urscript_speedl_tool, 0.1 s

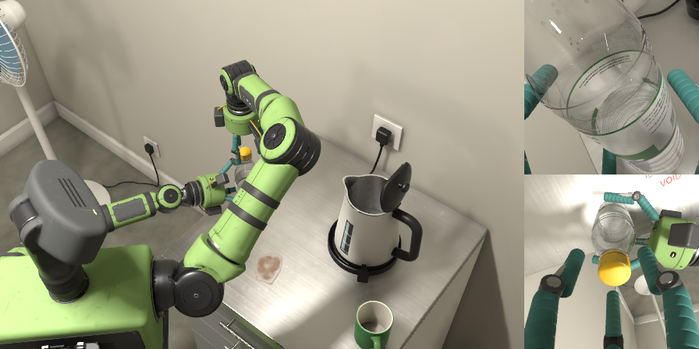R -90 1124 1031, 0 100 0, -49 0 -87, 56. L -79 1264 1049, 90 21 38, 39 0 -92, 102. Camera 1340, -3 76 65, 100 4 0

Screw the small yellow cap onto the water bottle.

speedl(in_tool([0.001, 0.041, -0.129, 0.00, 0.00, 0.00]), a=5) # right
rq_move(114) # right
speedl(in_tool([0.004, 0.001, -0.125, 0.00, 0.00, 0.00]), a=5) # left
rq_move(0) # left
